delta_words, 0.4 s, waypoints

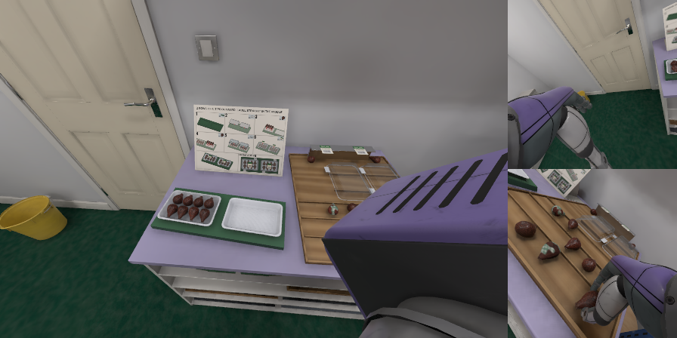R 571 543 223, 0 100 0, -26 0 97, 18, tips 15 23 124, 15 69 125, 7 44 72, -10 40 63. L -546 179 -119, 0 100 0, 57 0 -82, 96, tips 15 12 123, 21 -106 124, 4 -106 125, -13 -107 122. Base. Head -34 42. Camera 1359, 0 68 74, 100 0 0

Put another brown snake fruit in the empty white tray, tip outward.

R left 9 up 49 away 5 close 15t500512498i501489498m500500495r500500496 L near 1 tipaway 0 B500500500 E501500
